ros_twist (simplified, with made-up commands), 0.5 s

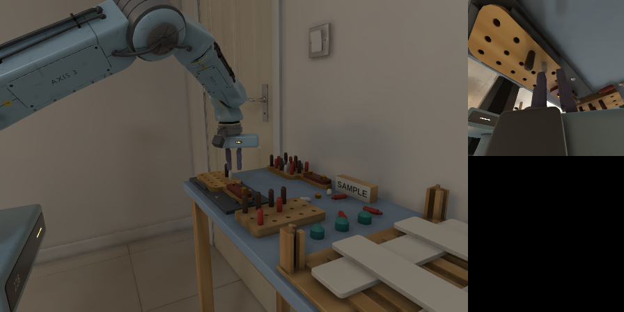R 648 188 62, 0 -1 -100, 88 -48 0, 15. Base. Camera 341 -554 278, 38 90 -23, 92 -40 -4

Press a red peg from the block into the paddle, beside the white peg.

twist: {linear: {x: 0.000, y: -0.083, z: 0.061}, angular: {x: 0.00, y: 0.00, z: 0.00}}
gripper: {position: 0.015}
cmd_vel: {linear: {x: 0.000, y: 0.000}, angular: {z: 0.000}}
